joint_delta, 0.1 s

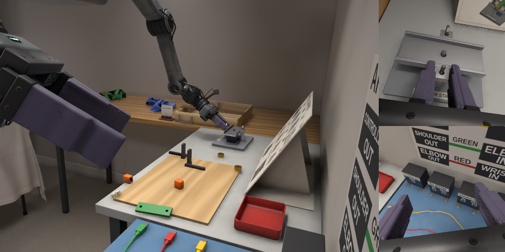R joints -21 117 -55 127 45 -5 -106, 374 -435 1178, 79 27 -55, 38 -92 9, 94. L joints 19 62 -101 49 47 15 -83, 374 604 893, 79 -16 -59, -20 -98 0, 23. Torso joints 735. Base. Camera 506 -677 1263, -22 94 -28, 97 23 3

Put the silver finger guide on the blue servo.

R500501500500500500500500 L499498500498500500500514 B500500500
